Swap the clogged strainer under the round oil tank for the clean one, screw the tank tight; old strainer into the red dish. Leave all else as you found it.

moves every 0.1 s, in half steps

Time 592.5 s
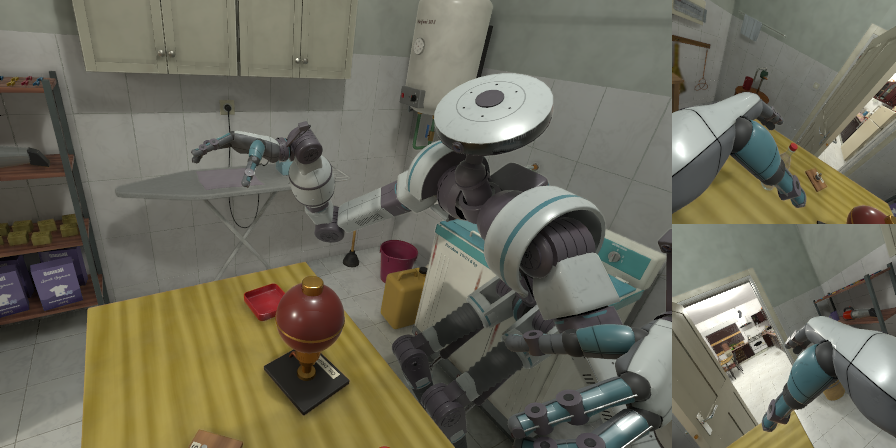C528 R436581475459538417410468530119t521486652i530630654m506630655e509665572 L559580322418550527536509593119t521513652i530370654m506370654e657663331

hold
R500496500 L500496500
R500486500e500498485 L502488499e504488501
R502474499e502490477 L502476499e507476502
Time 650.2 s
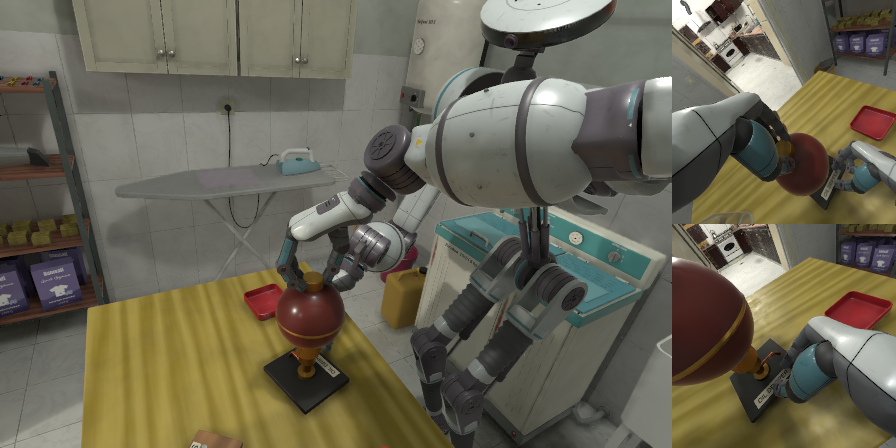C528 R502652403504565425405526517013t522535654i523580655m509554593e566657537 L498596389499600501596500528027t521466653i531419654m505419654e600502315

L491510498499404498500e399470548
L489510499498400499500e385466562
L489510497498396499500e383470569
L489510497499396496500e388480572
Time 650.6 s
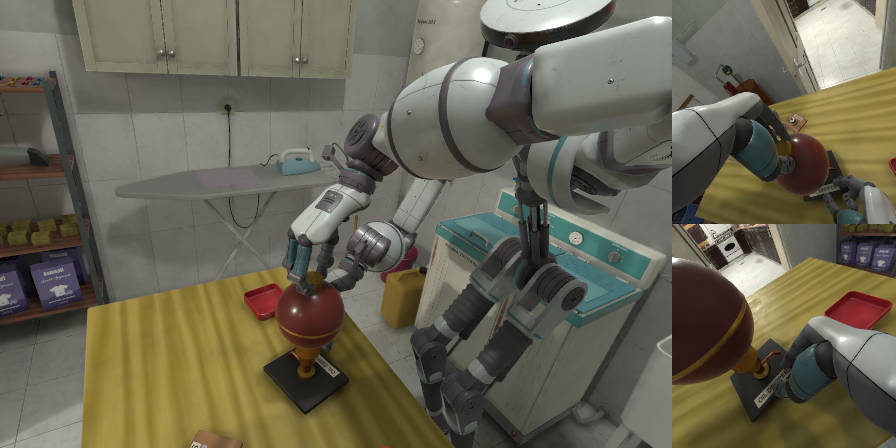C528 R502652403504565424405526517013t522535654i523581655m509554593e566657537 L497596388498600501554500584027t521466653i531419654m505419654e580496326

L488510495499396496500e401488566
Ri490528500 L490508495499402498500e417512551
L491508496499418498500e438542524
L490508495499440498500e459542510
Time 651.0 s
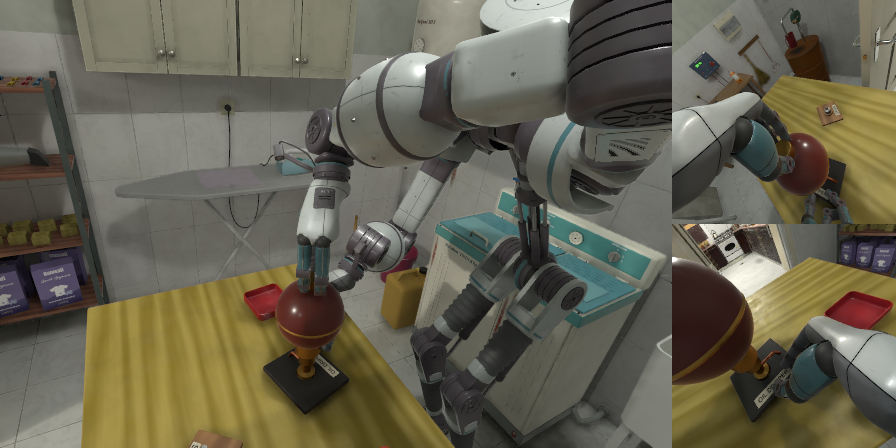C528 R502652403504565424405526517013t522535654i523581655m509554593e566657537 L497596388499600500500500600027t521466653i531419654m505419654e564498335

L493510496499468498500
hold
hold
L493500496
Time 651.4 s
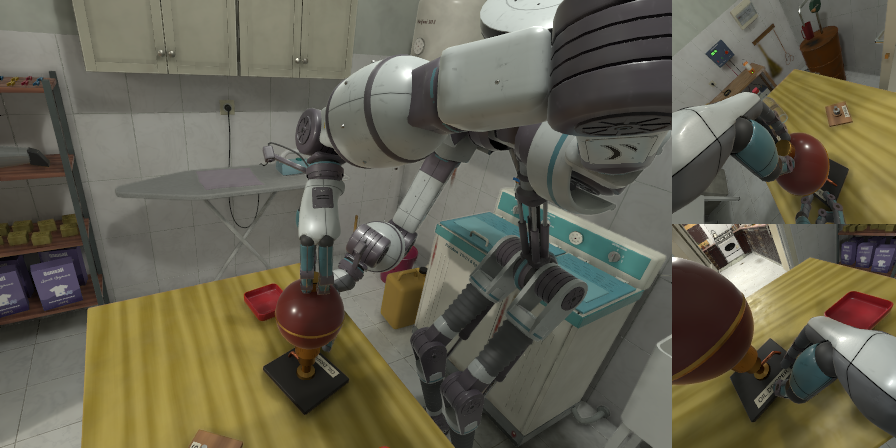C528 R501652403504565424405526517013t522535654i523581655m509554593e566657537 L497596388499600500486500599026t521466653i531419654m505419654e561500336

L493492496
Lt507462485i498524491
hold
hold
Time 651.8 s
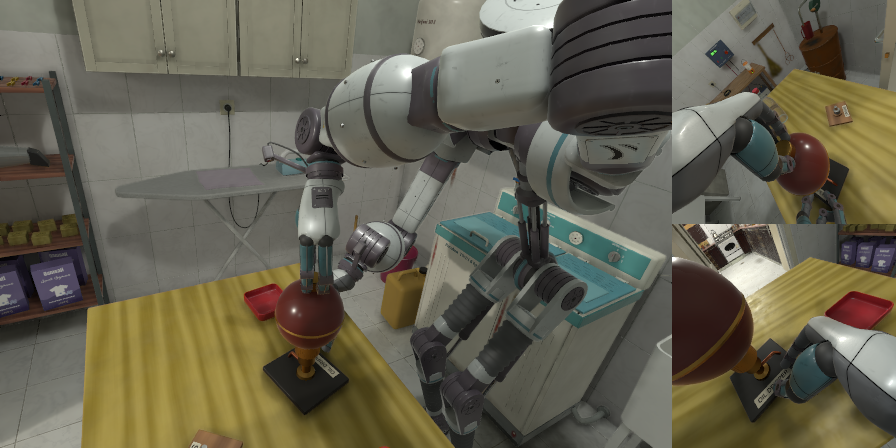C528 R501652403504565424405526517013t522535654i523580655m509554593e566657537 L497596388500600500486500599027t522466653i531419654m505419654e561500336

L493490498
L493488498
Ri490529500 L493488498t504462486i499523492
hold
L493488498
hold
Lt503471490i499518494m501510496
L495496497500502500500t501490498i499506499m500504499
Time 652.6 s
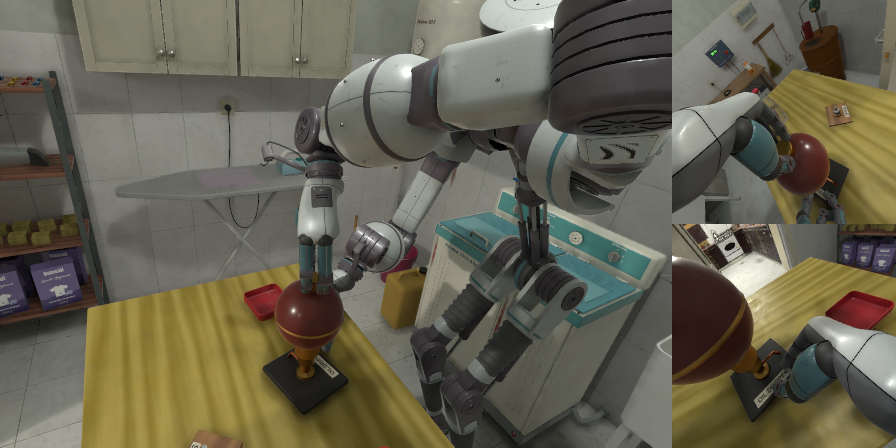C528 R501652403504565424405526517013t522535654i523581654m509554593e566657537 L497596388500600500486500599027t522466653i531419654m505419655e561500336

L495502497500504500500t500501500i500499500m500499500
L495504497500506500500
L497508497502510499500i500499500
L497508497502516499500t500500499m500499500
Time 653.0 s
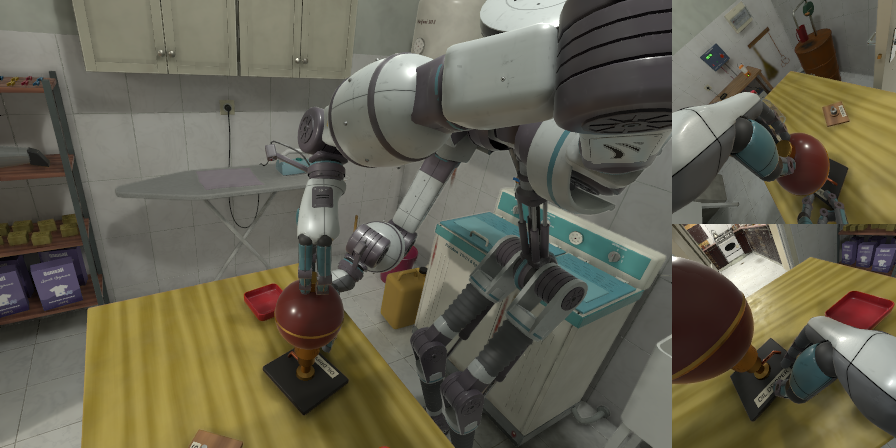C528 R501652403504565424405526517013t522535654i523581655m509554593e566657537 L497596388499600500491500600031t522468653i531416655m505417655e562500335

L497508497499526498500t500502500i500497500m500497500
L498506499499544498500t500507500i500493500m500493500e525502480
L498506499502562499500t499509500i499490500m501492500
L497504497502582499500t499506500i499494500
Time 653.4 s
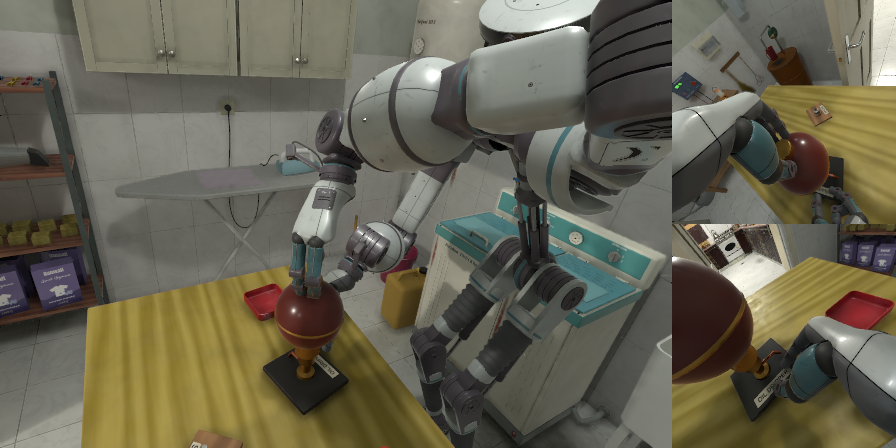C528 R501652403504565424405526517013t522535654i523581654m509554593e566657537 L497596388500600500526500597046t522475653i531408655m505410655e567500332

L497504497502596499500t500501500i499499500m501498499e586506444
L498504499502602501500i500502500
Ri490528501 L498506499502602501500i500502500e610532433
L498504499502602501500t500499500
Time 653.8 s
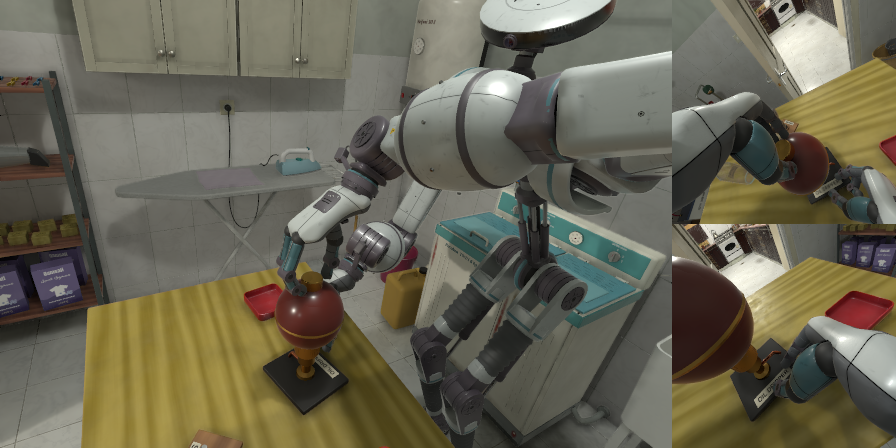C528 R502652403504565424405526517013t522535654i523581655m509554593e566657537 L497596389501600499583500556045t522475653i530409655m506409654e585502320

Ri490527501 L498504499502602501500
L498504499504594501500e597538455
L497504497504584501500
L497506497504574501500e554506484
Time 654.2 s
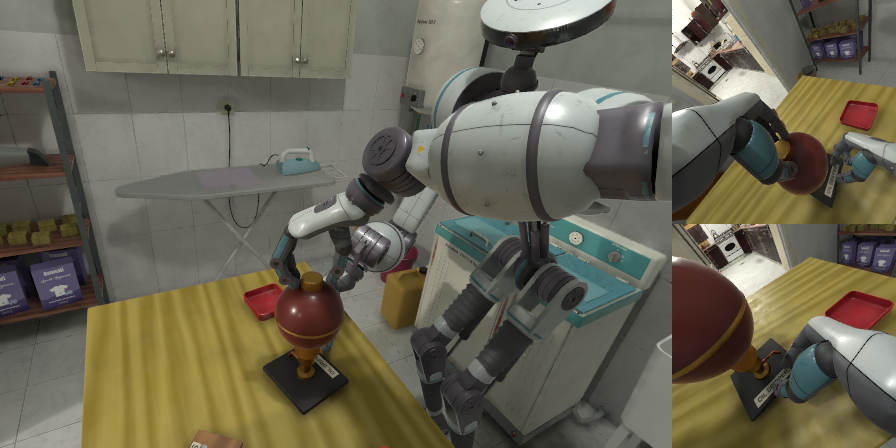C528 R502652403504565424405526517013t522535654i523581655m509554593e566657537 L498596389500600499600500495045t522475653i530409655m506409654e603508312

L495504497504564501500
L495502497504558499500
L495504497504556499500
L493504496502556499500
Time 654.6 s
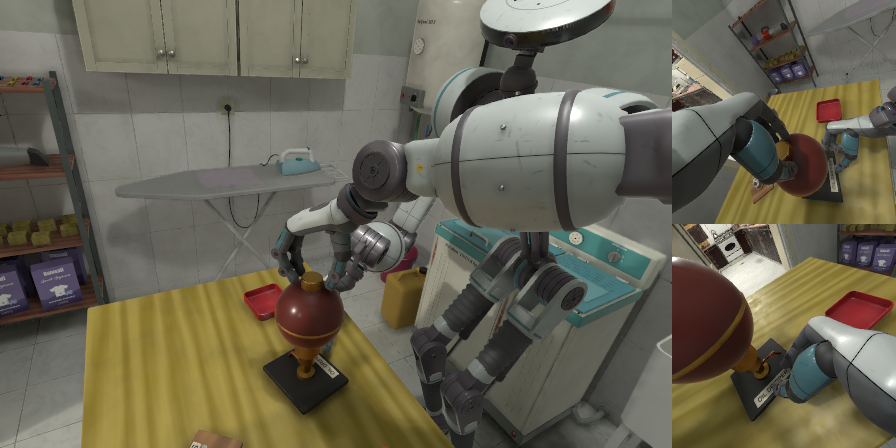C528 R502652403504565424405526517013t522535654i523581655m509554593e566657537 L498596389500600499589500454045t522475653i530409655m506409654e608506311

L494504495502554499500
L494504495504554499500
L494504495504556499500
L494506495501562498500
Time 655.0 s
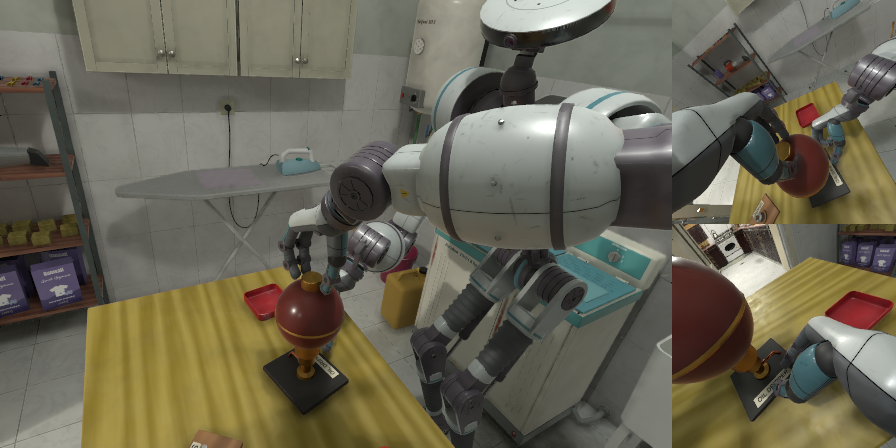C528 R502652403504565424405526517013t522535654i523581655m509554593e566657537 L498596389499600500564500423045t522475653i530409655m506409654e606512310

L495506497501568498500
Ri490528501 L495506497501572498500
L495504497501568498500
Ri490529500 L495504497501558498500
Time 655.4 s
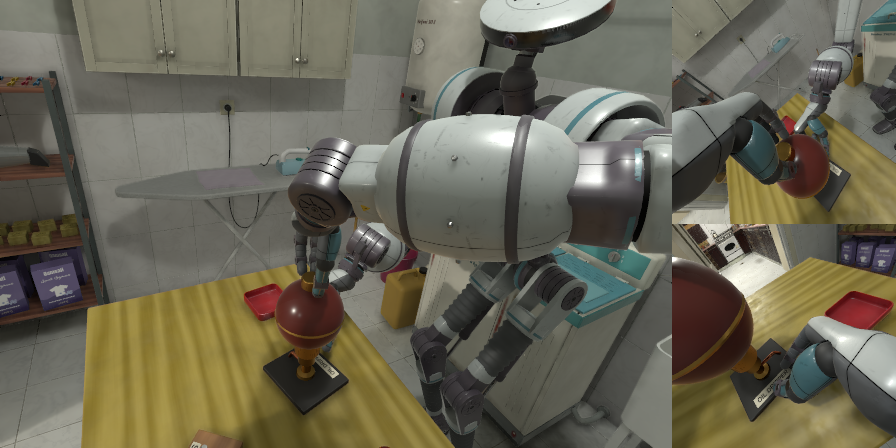C528 R501652403504565424405526517012t522535654i523580655m509554593e566657537 L498596388499600500526500403045t522475653i530410655m506409654e598518311

L495504497501536498500
hold
hold
hold
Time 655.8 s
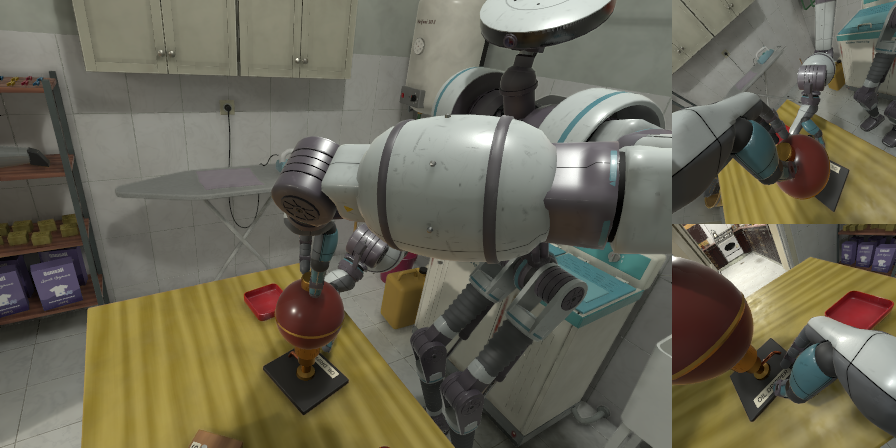C528 R502652403504565424405526517013t522535654i523580655m509554593e566657537 L498596389499600500511500401045t522475653i530410655m506409654e594520312

hold
Ri490529500 L494506493
L493506492499500498500
hold
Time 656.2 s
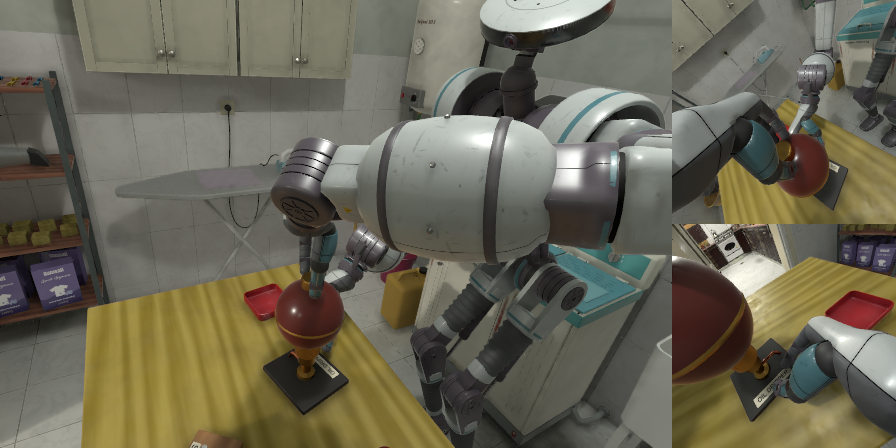C528 R501652403504565424405526517013t522535654i523580654m509554593e566657537 L498596388500600500511500401045t522475653i530410655m506409654e594520312

Ri489530501
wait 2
Ri490529500 Lt500498500i500502500m500501500
Lt500495500i500506500m500504500
hold
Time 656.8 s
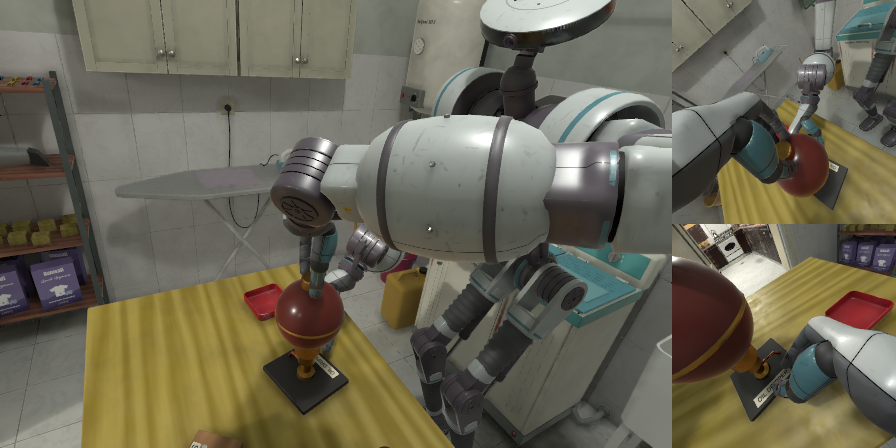C528 R502652403504565424405526517013t522535654i523580655m509554593e566657537 L498596388500600500511500401039t522472653i530413655m506411654e594519312

Lt500496500i500506500m500504500
Lt500496500i500506500m500504500
Lt500501500i500506500m500504500
Li500506500m500504500
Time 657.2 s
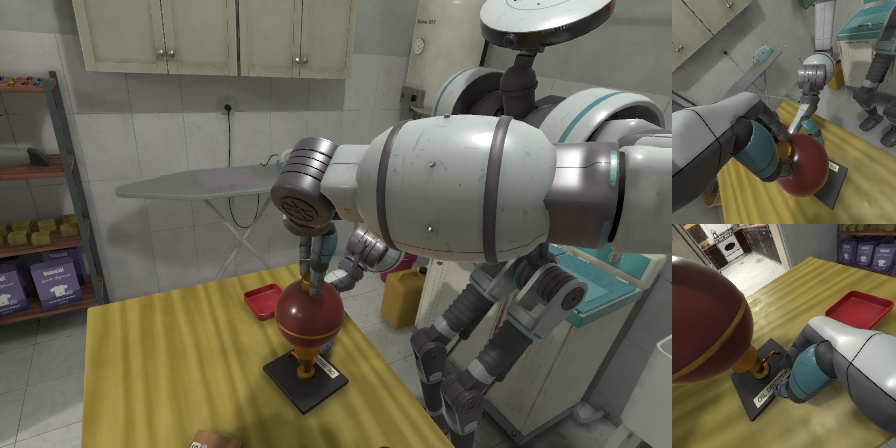C528 R502652403504565424405526517013t522535654i523580654m509554593e566657537 L498596388500600500511500401033t522471653i530419655m506417654e594519312

Li500501500m500504501
Lm500504500
Lm500505500
Lt500492499i499507498m500503499
Lt501477495i499517495m500507497
Lt503464488i499525491m500512494
Ri490528501 Lt504461486i499527490m500514494
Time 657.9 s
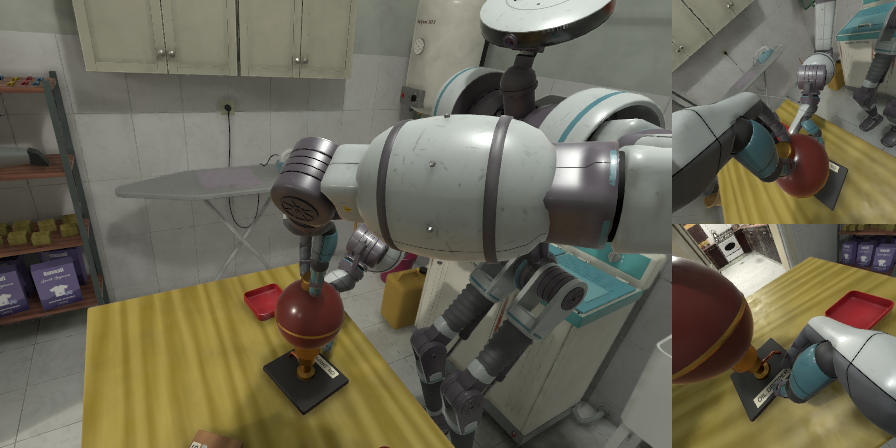C528 R502652403504565424405526517013t522535654i523581654m509554593e566657537 L498596388500600500511500401027t521469653i530422655m506420654e594520312

Lt504461486i499527490m501514495
Lt504465488i500525491m501513496
Lt504462486i500528489m501514495
Lt504464487i499526490m501513495
Lt504463487
L493506496499498498500t504461486i498526490
L493506496498488499500
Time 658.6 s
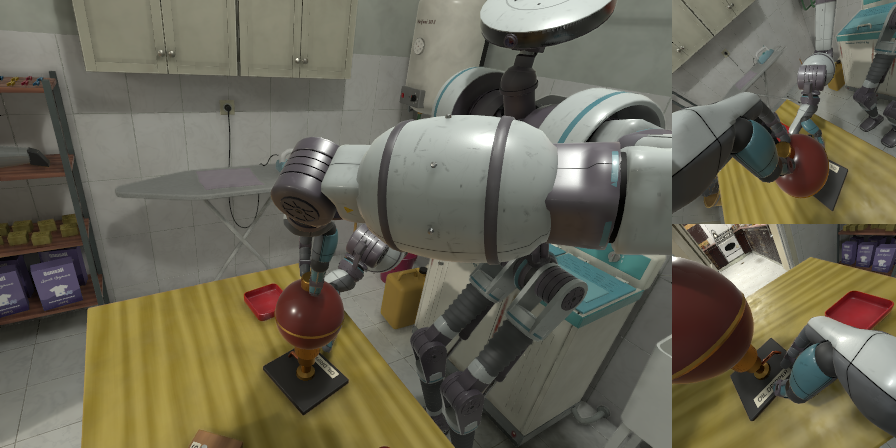C528 R502652403504565424405526517013t522535654i523581655m509554593e566657537 L499596388500600500511500401027t521468653i530422655m505420654e594520312

L493506498498476499500
L493506498498456501500
L493506498500440500500
L493506498500432500500e546478493
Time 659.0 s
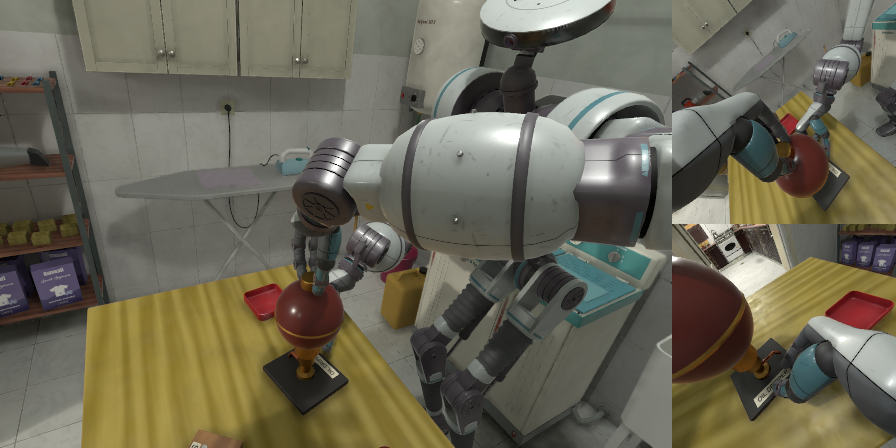C528 R502652403504565424405526517013t522535654i523581655m509554593e566657537 L498596388500600500538500408027t521468653i529422655m505420654e600517310

L491506496500432500500
L491506496498434501500
L493506496498438501500
L493506496499442498500
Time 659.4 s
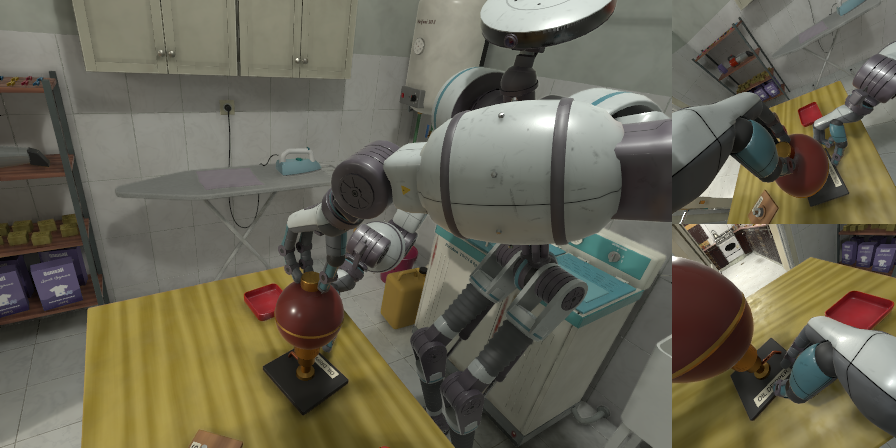C528 R502652403504565424405526517013t522535654i523581655m509554593e566657537 L498596389500600500575500434027t521468653i529422655m505420654e606508311

L493506496499446498500e502456514
L493508496498446499500e498482507
L493508496498442499500e494520495
L493508496498438499500e490548486
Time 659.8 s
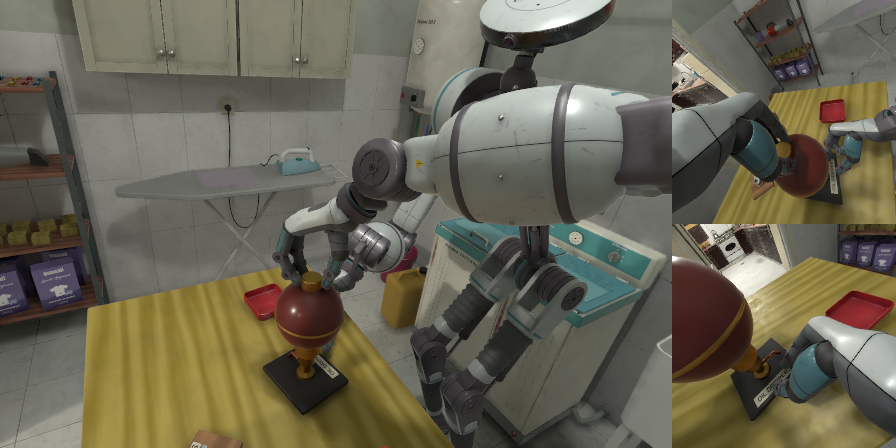C528 R502652403504565424405526517013t522535654i523581655m509554593e566657537 L497596389500600500595500468027t521468653i529422655m505420654e607505312

L492508494500434500500e483540490
L492508494499428498500e462512505
L492508494498420499500e439486520
L492508494498412499500e418472534
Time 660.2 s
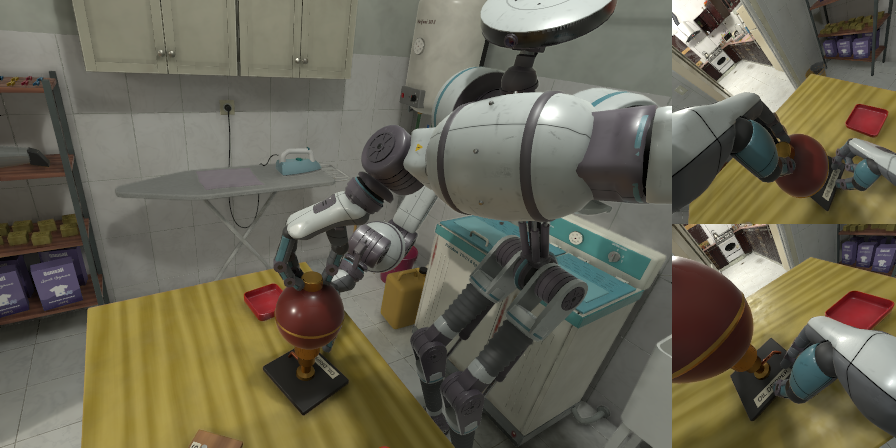C528 R502652403504565424405526517013t522535654i523581655m509554593e566657537 L497596388500600500598500518027t521468653i529422655m505421654e600509313

L492508494498404499500e401468545
L493508492497398497500e386468558
L493506492497394497500e385472562
L494506493497394497500
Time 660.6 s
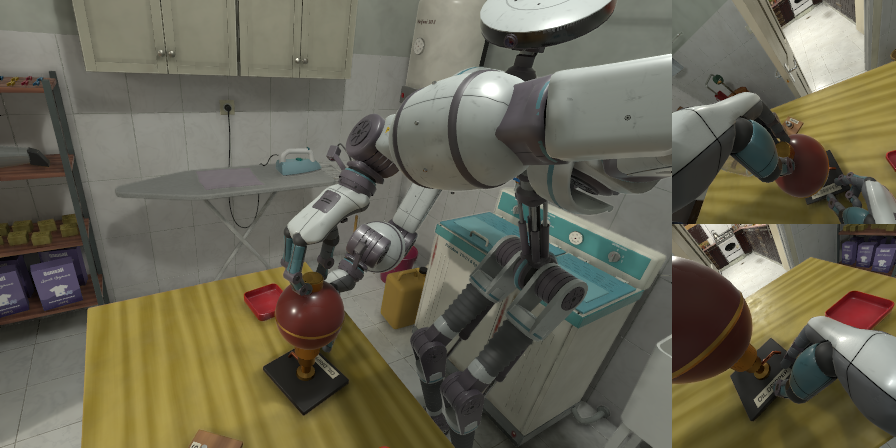C528 R502652403504565424405526517013t522535654i523581655m509554593e566657537 L496596387499600501563500578027t520468653i529422655m505420654e581503322

L494506495497394497500
L494506495497402497500e414498556
L496506495497416497500
L496506495499440496500
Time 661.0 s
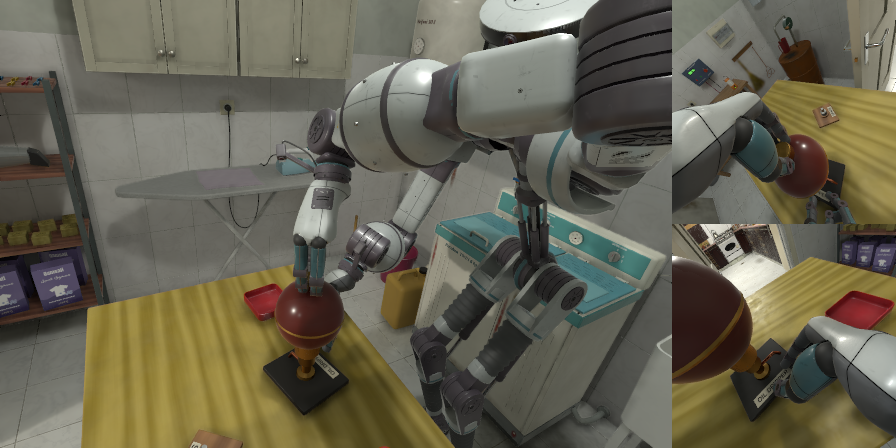C528 R501652403504565424405526517013t522535654i523580655m509554593e566657537 L496596387499600500500500600027t520468653i529422655m505420654e564502333

Ri490529500 L497506497499468496500
hold
Lt506462486
Li500525490m501512495
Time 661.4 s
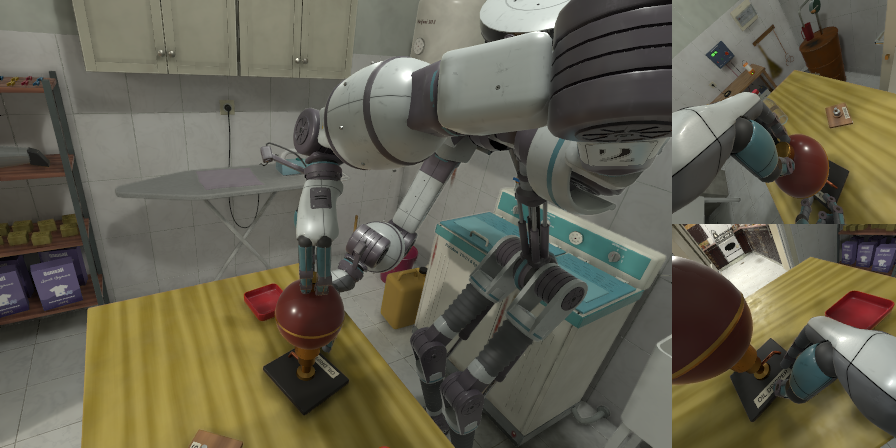C528 R501652403504565424405526517013t522535654i523580655m509554593e566657537 L496596387500600499486501599027t520468653i529422655m505420654e561502335

Ri489529500 L495502497t506461485i500526489m501513495
L495496497
L494492495
Ri489530501 L495492497
